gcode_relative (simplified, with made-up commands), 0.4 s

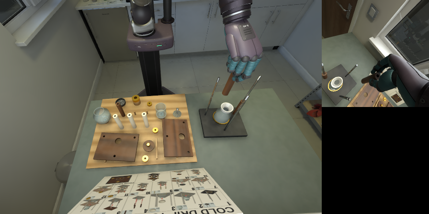R 639 309 363, -1 0 -100, 95 30 -1, 13, tips 16 31 125, 22 59 126, 4 59 125, -10 40 66, -21 39 60. Base. Camera 955 90 662, -58 -2 -82, 4 100 -5

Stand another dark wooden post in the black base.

G91 G1 X13.1 Y44.7 Z12.9 A0.0 B-0.2 C8.1 S0.0
